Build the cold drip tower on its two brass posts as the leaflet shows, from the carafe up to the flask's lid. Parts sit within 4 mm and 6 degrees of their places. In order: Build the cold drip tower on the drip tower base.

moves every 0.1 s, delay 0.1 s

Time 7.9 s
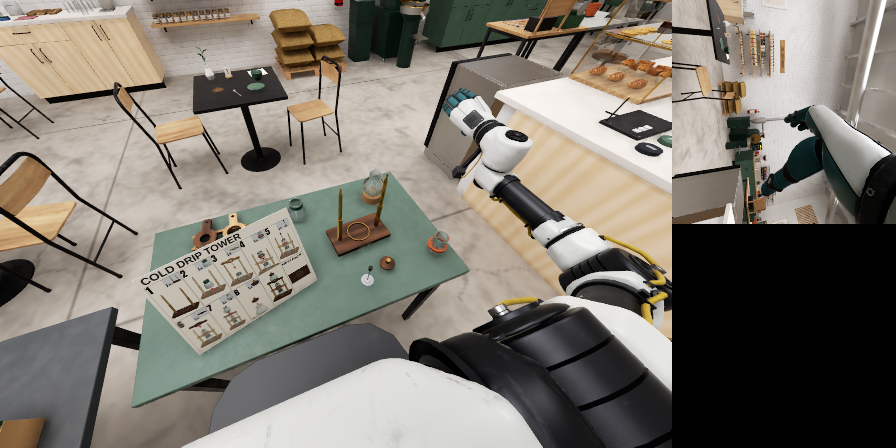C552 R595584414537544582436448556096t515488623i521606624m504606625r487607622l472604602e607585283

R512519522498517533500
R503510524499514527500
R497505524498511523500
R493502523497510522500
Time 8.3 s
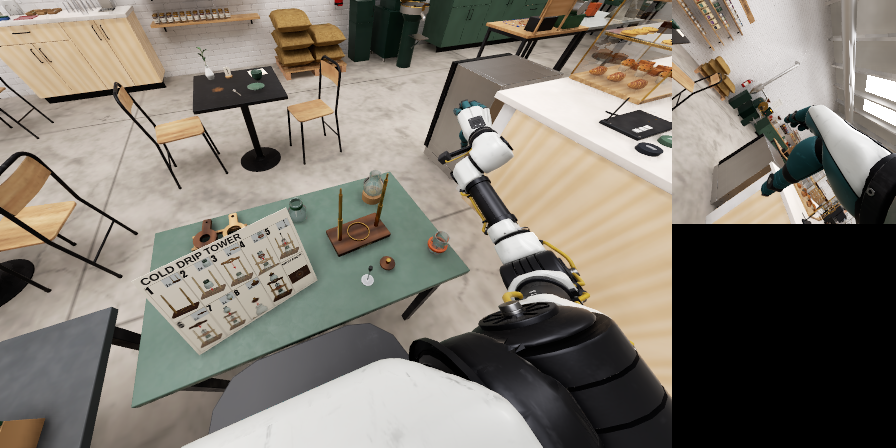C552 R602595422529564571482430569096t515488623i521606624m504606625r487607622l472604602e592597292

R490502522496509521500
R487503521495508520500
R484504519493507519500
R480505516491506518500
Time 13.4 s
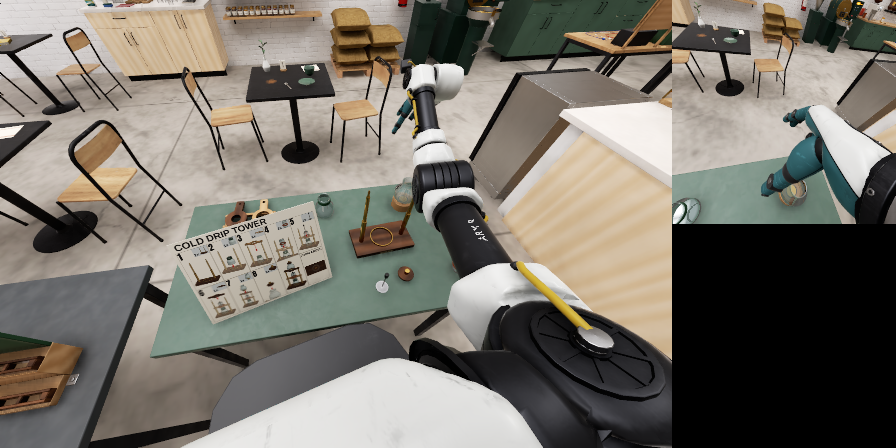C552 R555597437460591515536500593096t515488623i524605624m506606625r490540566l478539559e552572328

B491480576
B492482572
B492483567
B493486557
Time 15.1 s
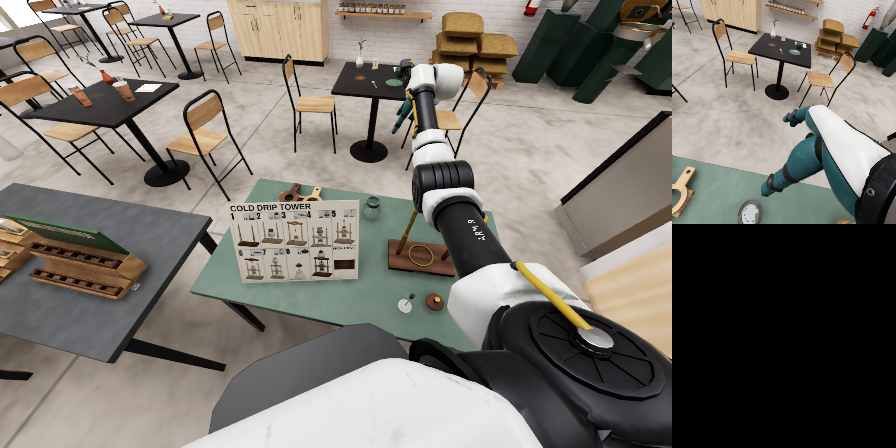C552 R555597437461591515536500593096t515488623i524605624m506606625r490540566l478539559e550572329

R490538483500501501500t500508501i500493501m500488500
R488544480t500506500i500495500m500495500
R487549477t500504501i500497500m500499500
R487549476501501501500t500514501i499493501m500495500r500500498l501500498
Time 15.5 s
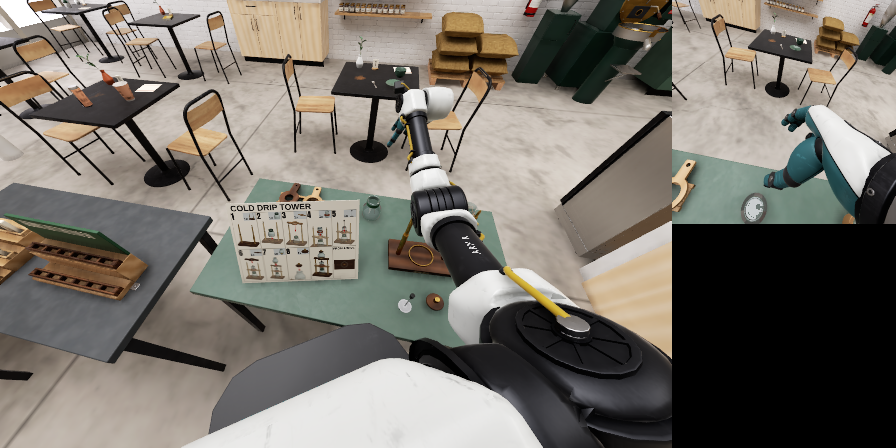C552 R551610431460590516537500593082t515498624i524596626m506594625r490540566l478539559e552587322

R487549475t500505500i500499500m500497500r500501500l501500500
R487549475500501502500t500510500i500496501m500494500r500501498l500500499
R487548476t500493499i500502499m500502500r500500501l500500501
R487548476500501501500l500500501
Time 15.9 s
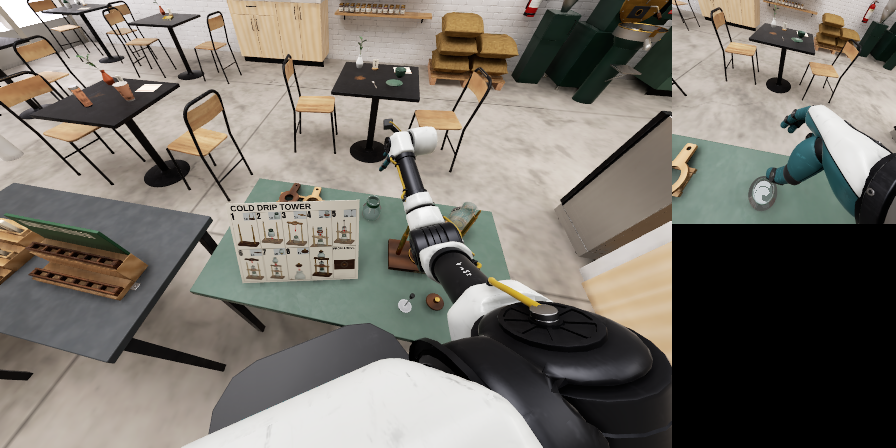C552 R546631422459590517538500593069t515507625i524592626m506591625r490541565l479539559e554603311

R488544478
R491539481501501501500
R494531487
R497524493
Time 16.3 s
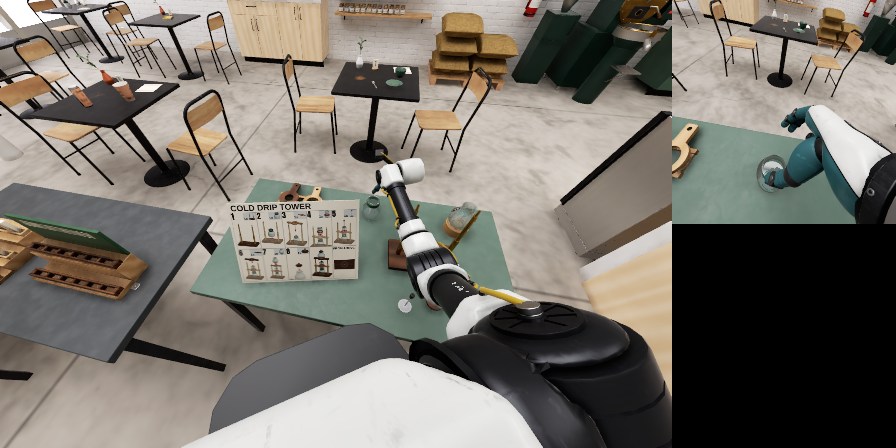C552 R542649414458589518539500592077t515501624i523593625m506593625r490540566l479539560e553612302

R499512497
hold
hold
R499497499
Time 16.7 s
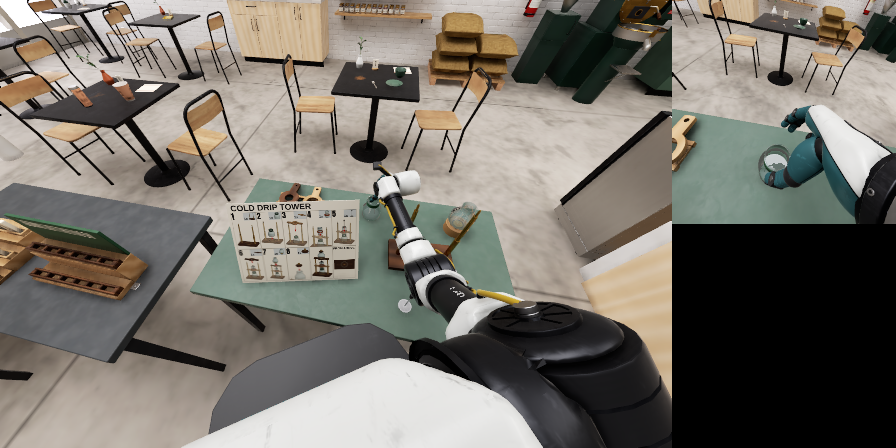C552 R541656413458589518539500592078t515500624i523593625m506593625r490540566l479539560e552614300

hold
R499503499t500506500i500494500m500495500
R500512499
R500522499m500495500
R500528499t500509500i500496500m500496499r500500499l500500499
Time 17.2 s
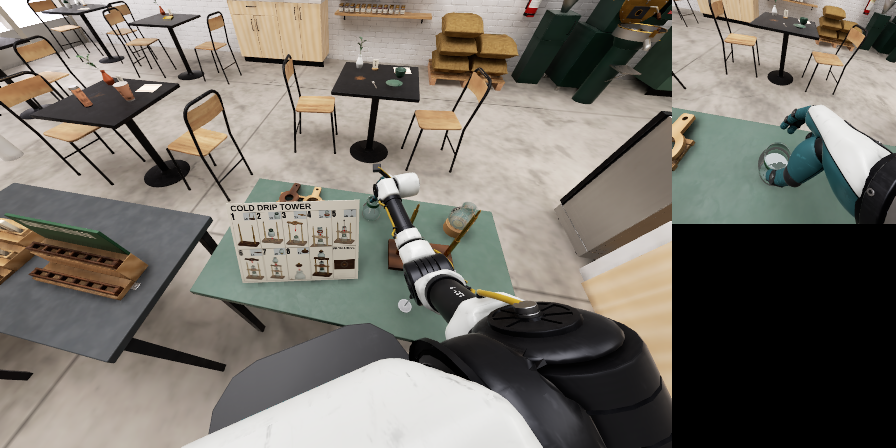C552 R541660413458589518539500592068t515505624i523588625m506589625r490540566l479539560e551614300

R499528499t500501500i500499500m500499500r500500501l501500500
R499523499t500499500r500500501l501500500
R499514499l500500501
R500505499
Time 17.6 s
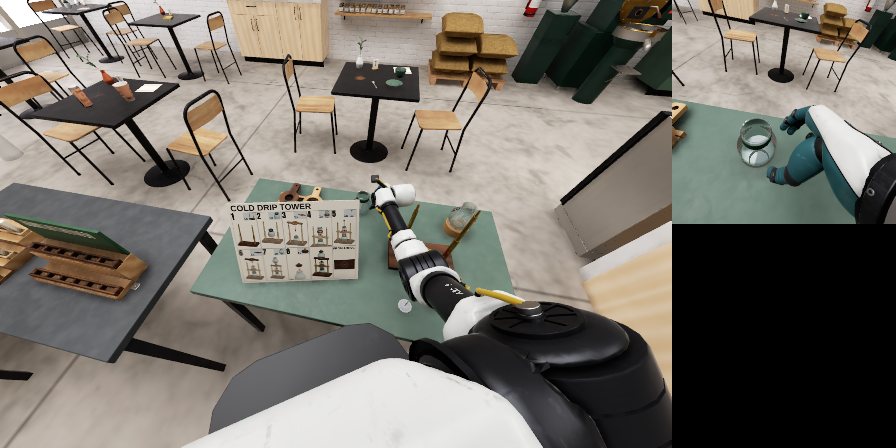C552 R541671413458589518539500592064t515508624i523586625m506587625r490540567l479539559e548613302

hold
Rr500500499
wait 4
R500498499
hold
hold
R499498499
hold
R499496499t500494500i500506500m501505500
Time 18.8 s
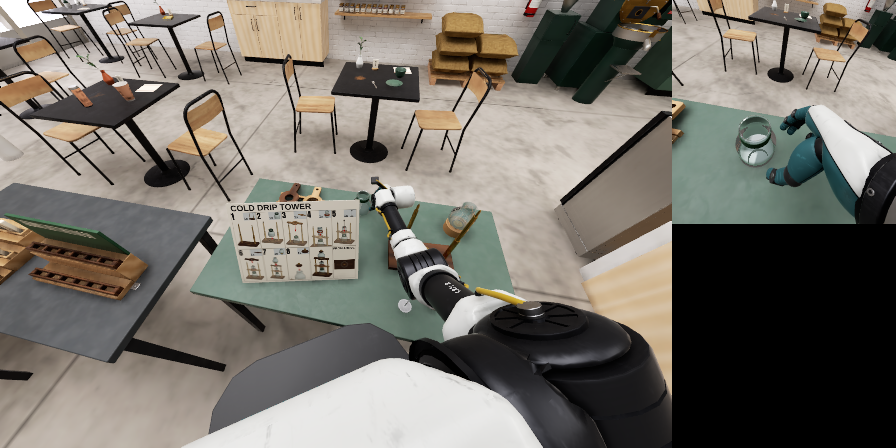C552 R542672413458589518539500592066t515506624i523587625m506587625r490540566l479539560e548612303

R499488498i500507500m501506500
R500479498m500505500
R499470497
R499467498
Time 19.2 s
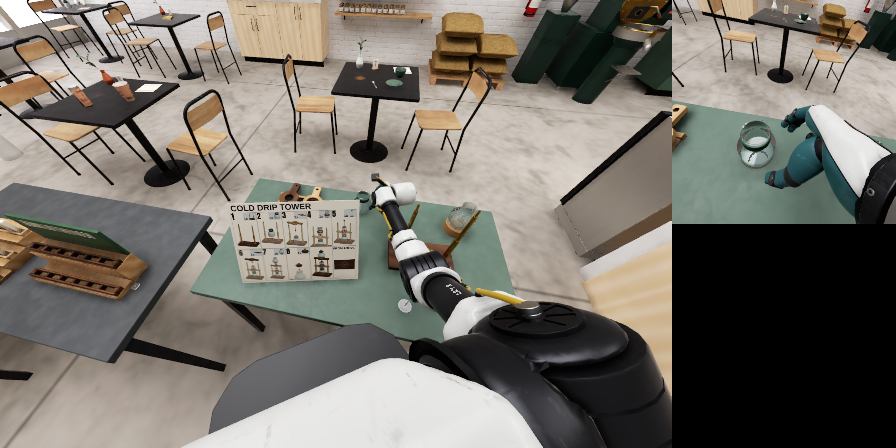C552 R542667413458589518539500592077t515501624i523593625m506593625r490540566l479539560e549613301

R499470498
R499477498
R499487498
R499494499
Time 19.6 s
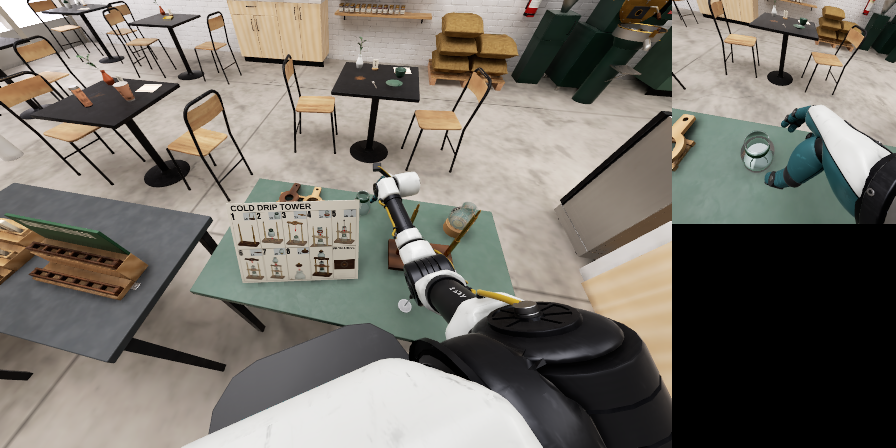C552 R541657413458589518539500592078t515501624i523593625m506593625r490540566l479539560e552614300

hold
hold
hold
R498490503500501500500
R498481508500503500500
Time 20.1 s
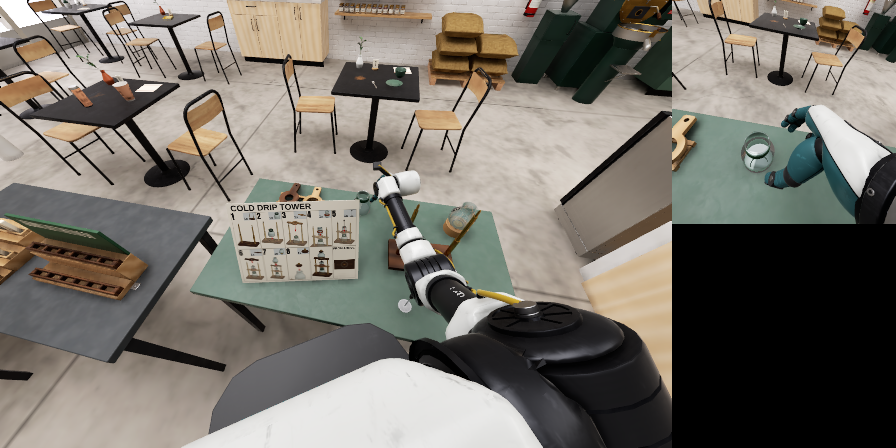C552 R541656413458589518539500592078t515501624i523593625m506593625r490540566l479539560e552614300

R498472512500504500500
R501471511500505500500
R504474507500505500500
R507481501500504500500
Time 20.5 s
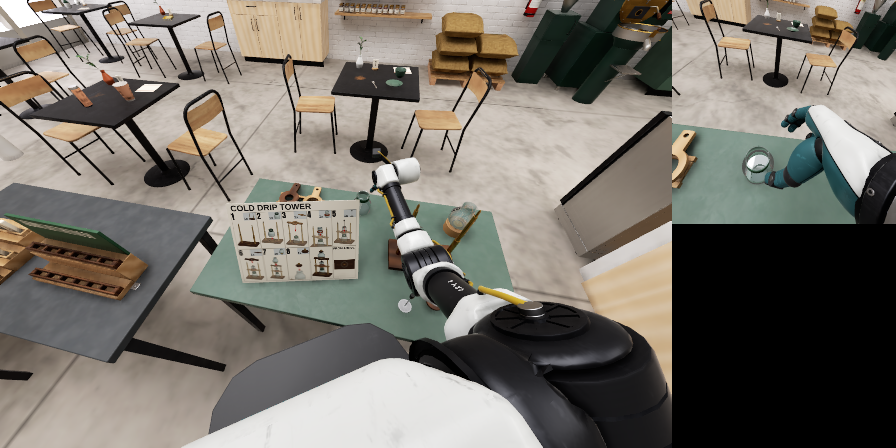C552 R541647417459589520544500590078t515501624i523593625m506593625r490540566l479539560e550611304

R505489498
hold
hold
hold
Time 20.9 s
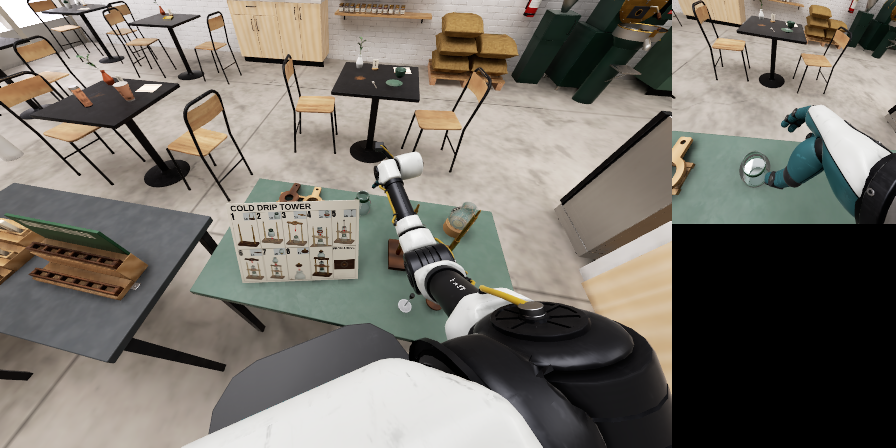C552 R543643418459589521547500588078t515501624i523593625m506593625r490540566l479539560e551610305

B498498505
B493493517
B487485535
B481478551
R503498498 B478474562
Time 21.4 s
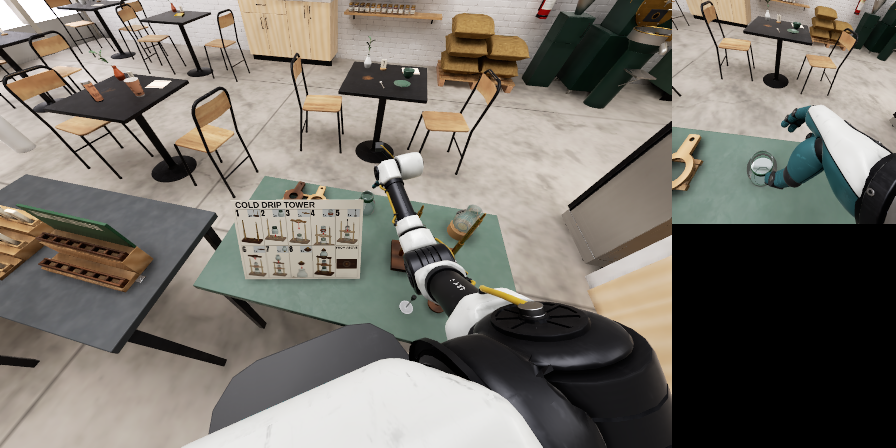C552 R544643417460589521547500588078t515501624i523593625m506593625r490540566l479539560e553610304

B476472565
B477473563
B481478553
B486484538
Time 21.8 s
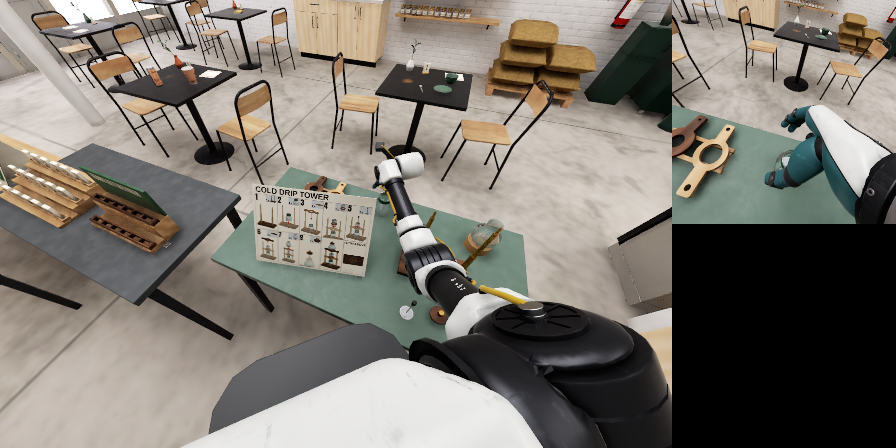C552 R543643418459589521547500588078t515501624i523593625m506593625r490540566l479539560e551610305

B493492520
hold
hold
hold
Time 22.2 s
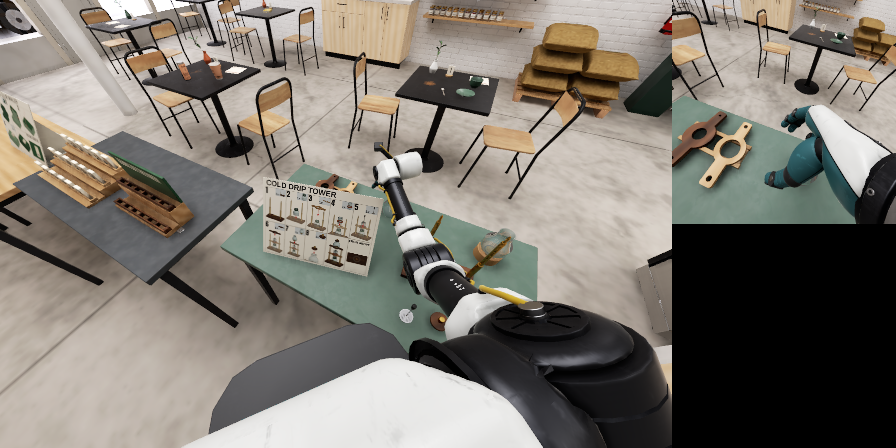C552 R542643418459589521547500588078t515501624i523593625m506593625r490540566l479539560e550610305

hold
hold
hold
hold
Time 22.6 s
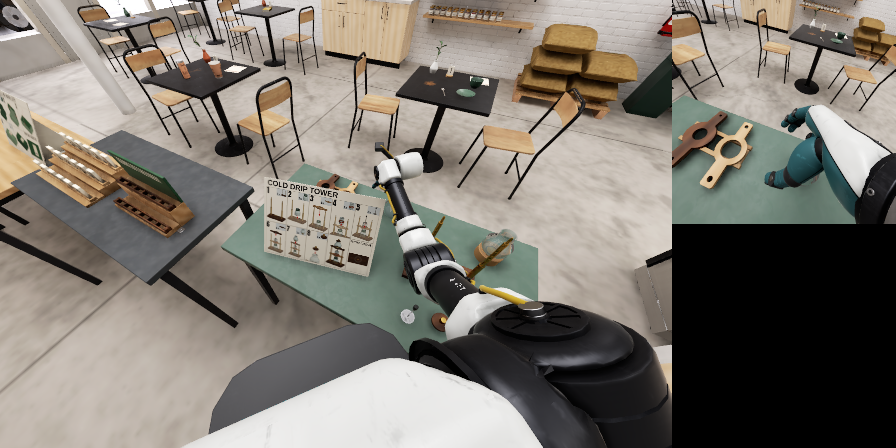C552 R543643418459589521547500588078t515501624i523593625m506593625r490540566l479539560e552610305

hold
hold
hold
R510503498
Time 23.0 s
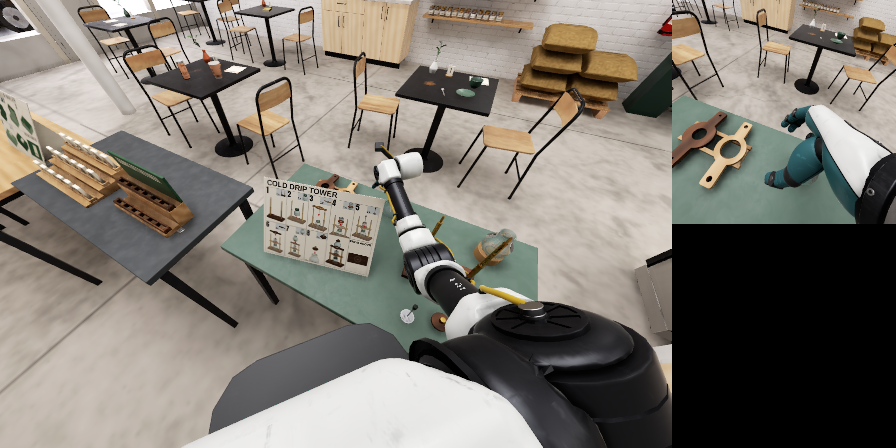C552 R543643418459589521547500588078t515501624i523593625m506593625r490540566l479539560e551610305

R521510497500501500500
R534518496
R540522496500502500500
R541522496501502500500
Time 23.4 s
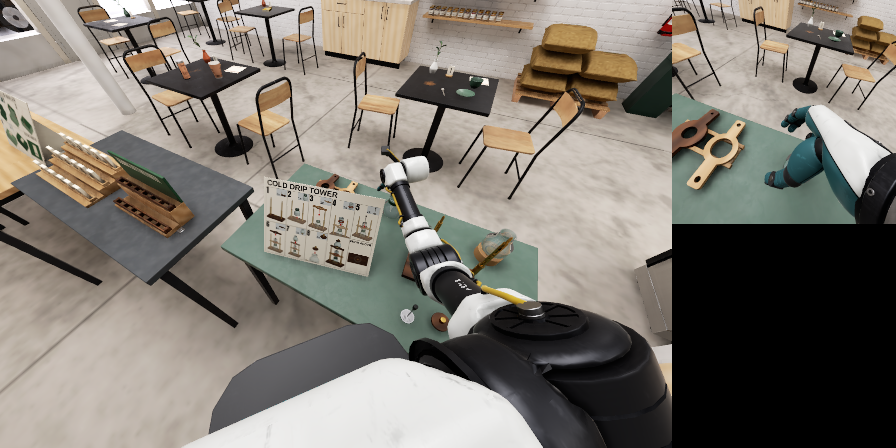C552 R550648417459589521547500588078t515501624i523593625m506593625r490540566l479539560e556610304

R534519496501502500500
R522517496500502500500
R510516497
R502510498
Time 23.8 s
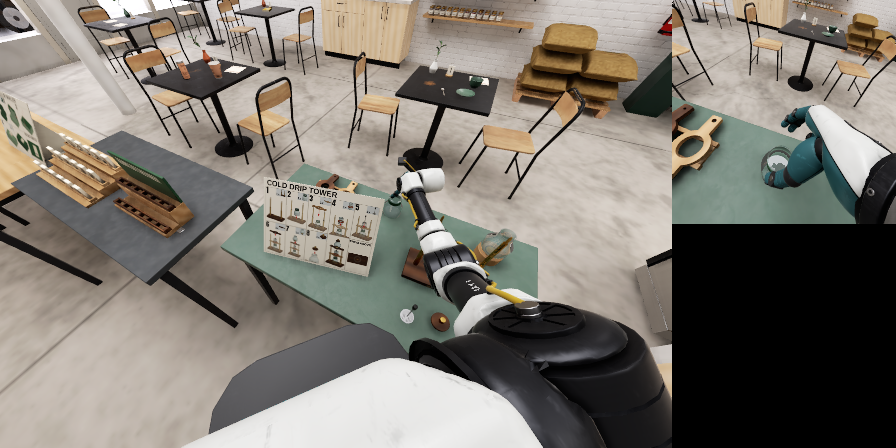C552 R564657416460589523550500587078t515501624i523593625m506593625r490540566l479539560e561608303

hold
hold
hold
R499506498t500505500i500494500m500495500
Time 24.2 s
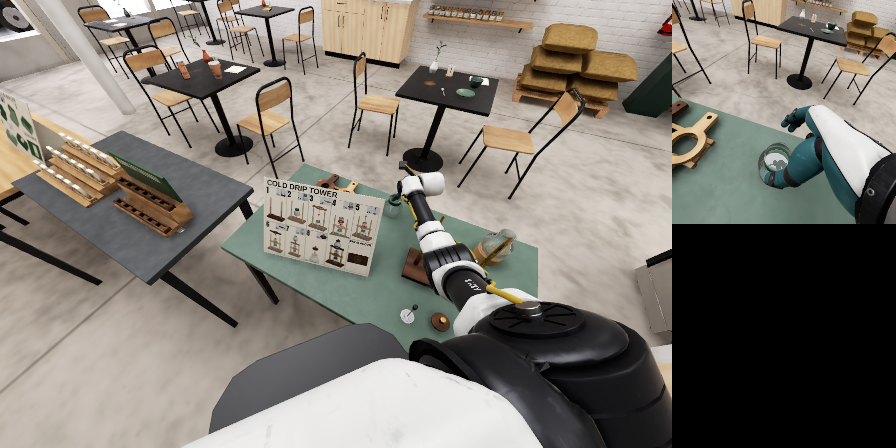C552 R565660416460589523550500587078t515501624i523593625m506593625r490540566l479539560e561608303

R499514498
R499521498t500505500m500495500
R500521499t500510500i500496500m500496499r500500499l500500499
R500518499t500501500i500499500m500499500r499500500
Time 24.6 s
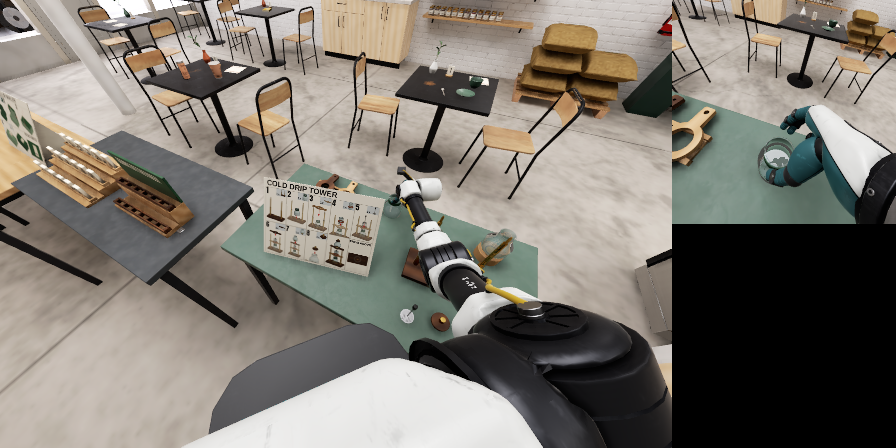C552 R565667416460589523550501587067t515506624i523588625m506588625r490540566l479539560e559608305

R499513498r500500501
R499506498r500500501l501500500
R499501498
hold
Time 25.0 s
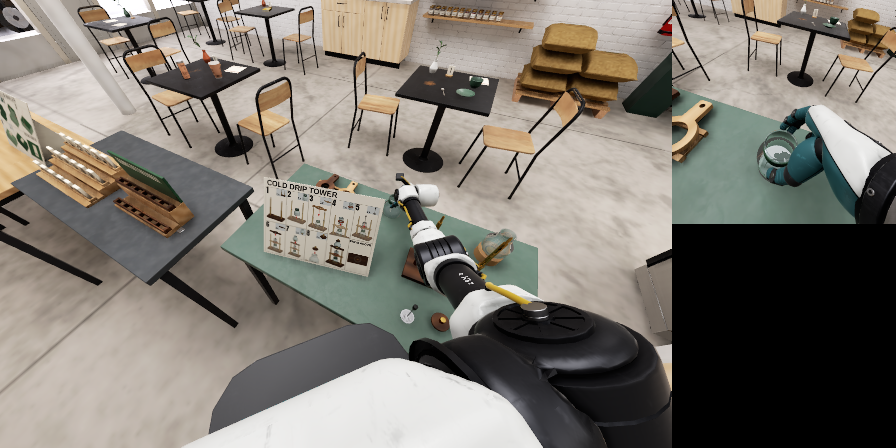C552 R565672416460589523550500587065t515507624i523587625m506587625r490540566l478539559e556606307

hold
Rt500505500i500495500m500495500
hold
Rt500505500i500495500m500495500
Rt500505500i500495500m500495500
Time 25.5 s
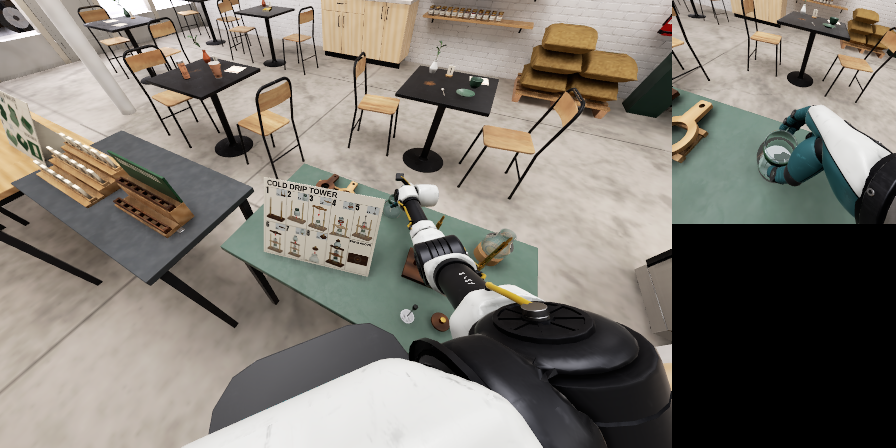C552 R565672416460589523550500587058t515510624i523582625m506583625r490540566l479539559e556606307

Rt500504500i500495500m500495500
Rt500504500i500495500m500495500
Rt500499500i500495500m500495500
Ri501500500m500495500
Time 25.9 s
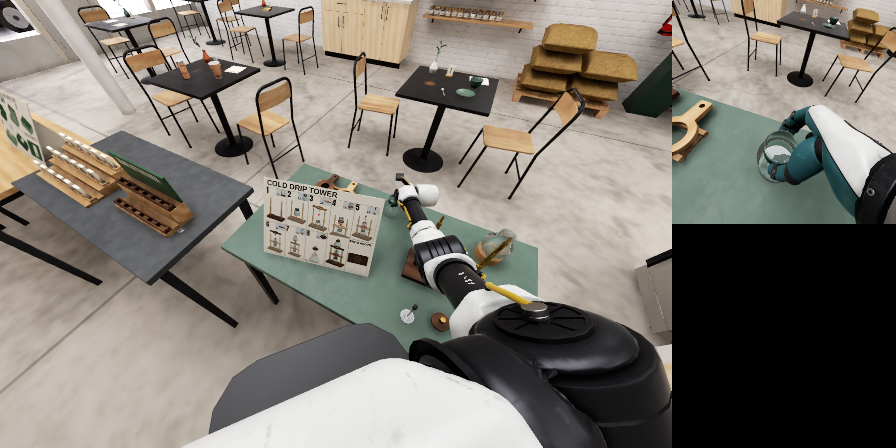C552 R565672416460589523550500587050t515513624i523578625m506578625r490540566l479539559e556606308

Rt500501500m501500500
Rt500511499i500497500m500498499r500500499l500500499
Rt501520497i499492499m500494498r500500497l500500498
Rt501524496i499488498m500489497l500500497
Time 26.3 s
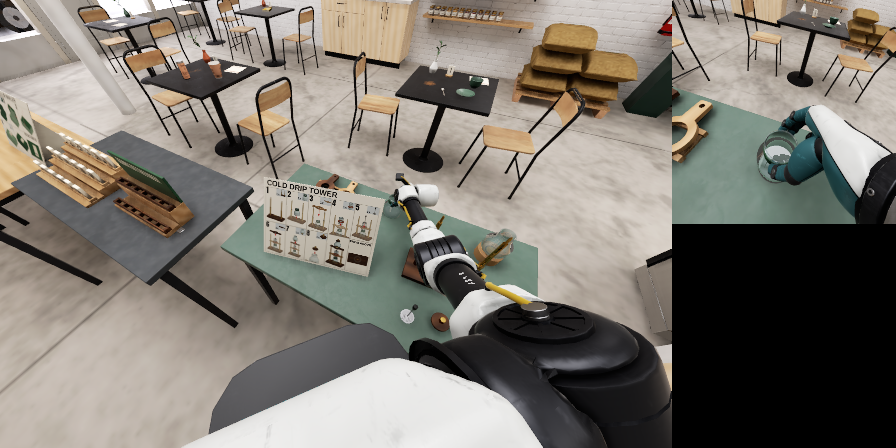C552 R565672416460589523550500587047t515514624i524577625m506576625r490540566l479539559e556606307

R499491498t502522496m500488497r500500497
R499479499t502523496i498487498m500486497r500500497l501501497
R500464497500502500500r500500497
R501450493500506500500r500500497l501501498
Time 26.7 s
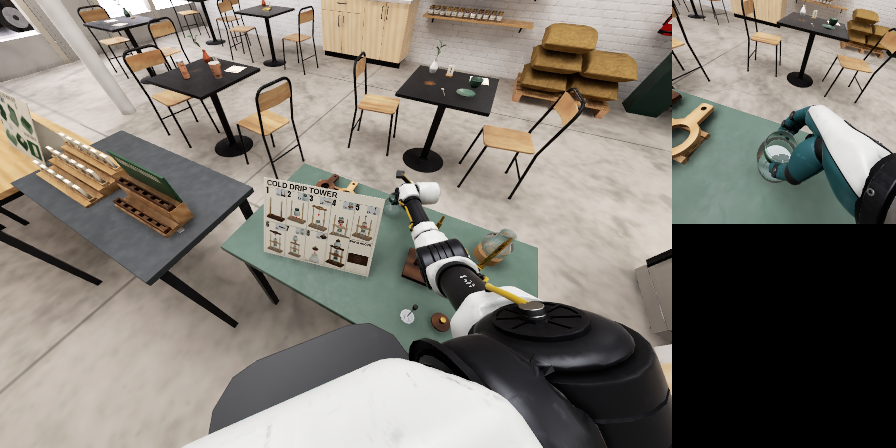C552 R565669416460589523550500587045t515516624i524575625m506575625r490540562l479539556e558607306

R502444487500510500500i499488498r500500497l500500498
R503442483501514500500
R506445479500517500500t502524495r500501497l500500498
R510448476500518500500
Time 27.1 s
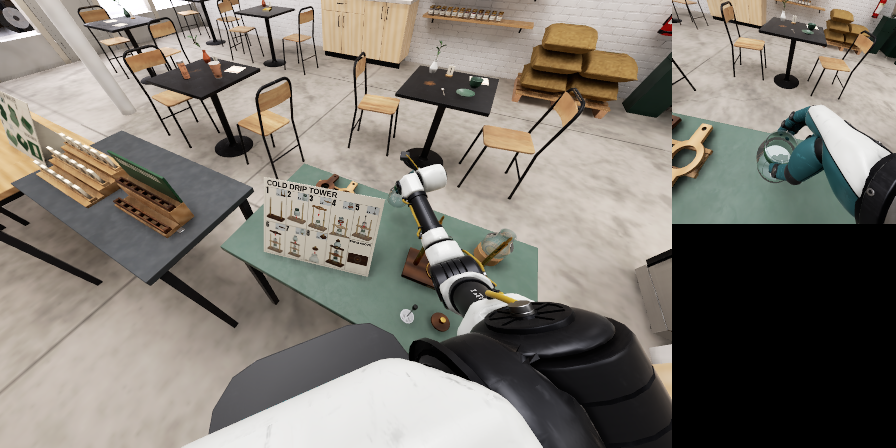C552 R566646411464589529563500577045t515515624i524575625m506575626r490540559l479540553e565612297

R515452472500518500500
R521458467500517500500t503524495r499501499l500501499
R528465463499516500500
R533473460499516500500
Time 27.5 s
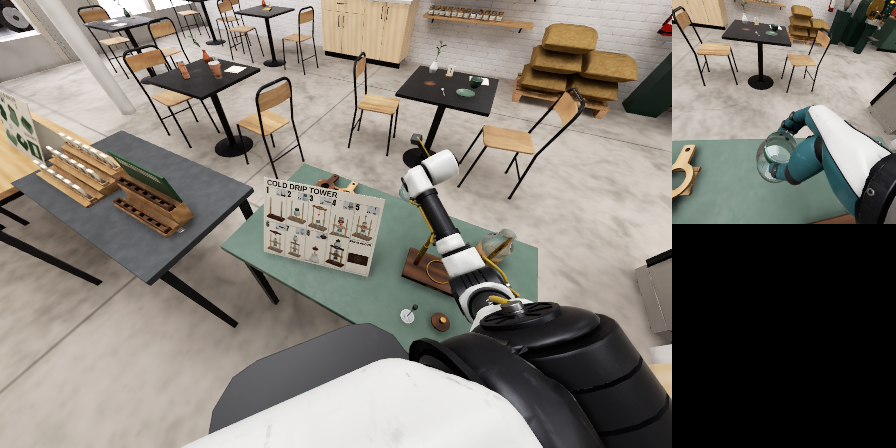C552 R574629400473589538580499560045t515515624i524575625m506575626r490541557l479541552e575612291

R536485460500515500500r500502499l500501499
R538499461500515500500
R537512462499514501500
R532523464499513501500
